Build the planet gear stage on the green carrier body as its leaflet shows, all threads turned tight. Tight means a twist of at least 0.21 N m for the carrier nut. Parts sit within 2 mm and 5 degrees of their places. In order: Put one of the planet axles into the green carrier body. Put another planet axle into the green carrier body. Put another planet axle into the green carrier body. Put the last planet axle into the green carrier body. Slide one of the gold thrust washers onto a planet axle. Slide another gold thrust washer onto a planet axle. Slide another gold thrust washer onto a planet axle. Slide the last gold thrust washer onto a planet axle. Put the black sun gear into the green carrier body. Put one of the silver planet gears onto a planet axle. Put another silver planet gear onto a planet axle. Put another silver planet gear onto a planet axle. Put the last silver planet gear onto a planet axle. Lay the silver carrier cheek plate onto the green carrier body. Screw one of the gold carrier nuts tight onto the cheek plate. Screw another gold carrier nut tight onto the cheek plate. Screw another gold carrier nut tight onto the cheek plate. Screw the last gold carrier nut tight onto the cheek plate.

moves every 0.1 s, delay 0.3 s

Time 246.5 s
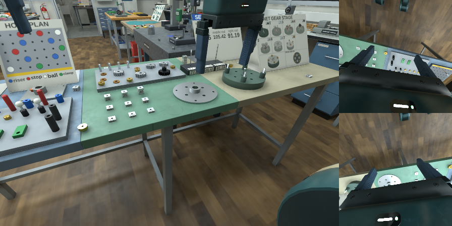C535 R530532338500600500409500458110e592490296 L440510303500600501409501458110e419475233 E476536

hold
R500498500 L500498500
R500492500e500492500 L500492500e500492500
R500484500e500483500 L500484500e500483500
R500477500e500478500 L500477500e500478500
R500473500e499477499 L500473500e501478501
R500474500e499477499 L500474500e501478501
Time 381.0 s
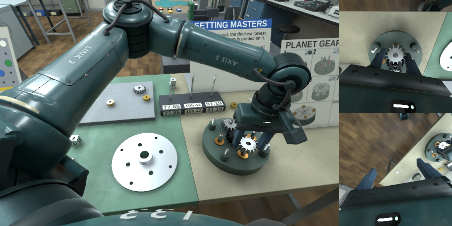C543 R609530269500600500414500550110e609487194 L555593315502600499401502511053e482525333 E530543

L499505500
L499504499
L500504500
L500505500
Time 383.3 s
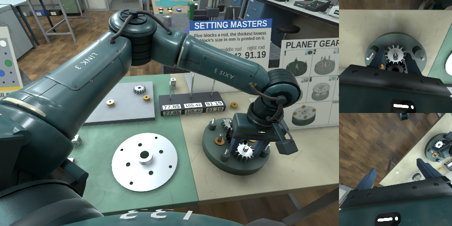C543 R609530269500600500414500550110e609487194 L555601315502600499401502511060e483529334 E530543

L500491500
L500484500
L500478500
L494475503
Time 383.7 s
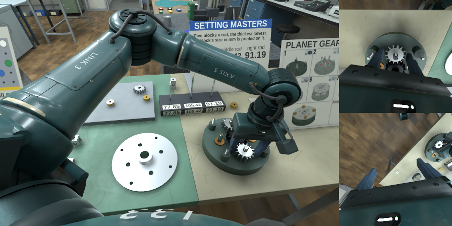C543 R609530269500600500414500550110e609487194 L555600315502600499401502511060e483529334 E530543

L479475509
L464480516500499500500
L454489521500497500500
L449495523500497501500
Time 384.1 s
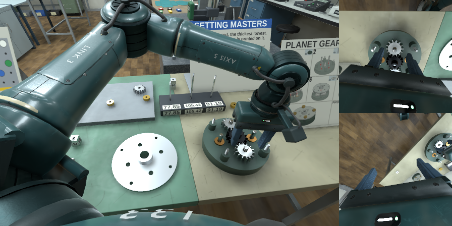C543 R609530269500600500414500550110e609487194 L553591316502600499401502511060e481525334 E530543

L446499524499497501500e445498504
L446500524499497501507
L446501524500498500500
L446501524500498501500
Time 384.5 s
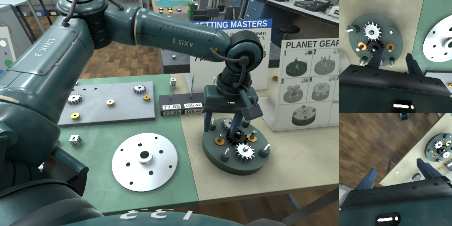C543 R609530269500600500414500550110e609487194 L533586325502600499400502507060e461522337 E530543

L447500524500497501500
L447500524500497501500
L447500526500498500500e450508481
L448500528500497500500e457509480
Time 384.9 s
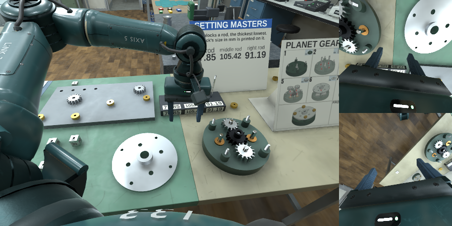C543 R609530269500600500414500550110e609487194 L510586335502600499400502503067e437524336 E530543

L451500531500497501500e464509481
L454501535500497501500e472509483
L458501540500497501500e482506488
L465500545500497501500
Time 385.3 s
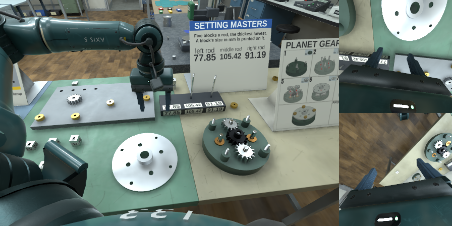C543 R609530269500600500414500550110e609487194 L488586346502600499400502499067e416528328 E530543

L474499551500497500500
L484500555500497500500
L494501558501497501500
L501503557
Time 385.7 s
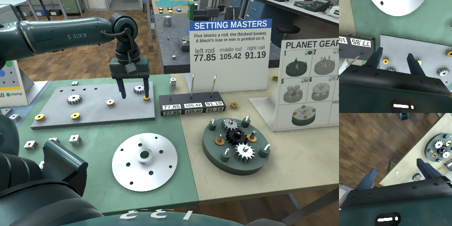C543 R609530269500600500414500550110e609487194 L471586364502600499400502495067e407531323 E530543

L503507551501498500500
L503512541501498500500
L503518527
L503518516
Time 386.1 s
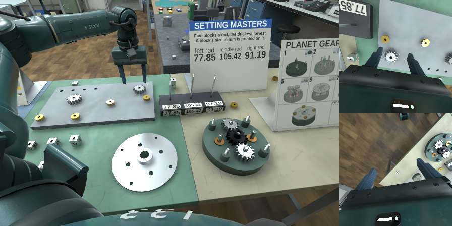C543 R609530269500600500414500550110e609487194 L467587388501600499400501492067e417530330 E530543

L503511507
L502503502
hold
hold
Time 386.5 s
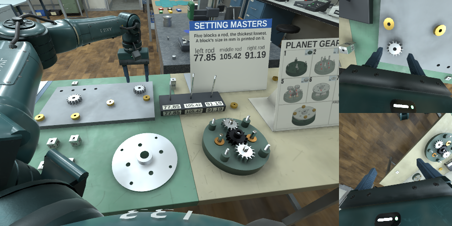C543 R609530269500600500414500550110e609487194 L468594398501600499401501490067e427533335 E530543

hold
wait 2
L500512501
L500524502
L500529502
